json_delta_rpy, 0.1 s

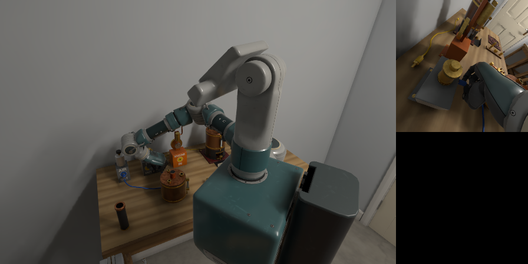R 543 -214 34, 9 -6 -99, -58 -81 0, 0, tips 7 44 103, 18 62 110, 6 44 63, -10 42 57, -22 41 51. Base. Camera -64 355 701, 48 -73 -49, -83 -55 0

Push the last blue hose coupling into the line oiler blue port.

{"arm": {"position": {"x": 1.6, "y": -0.1, "z": 0.2}}}
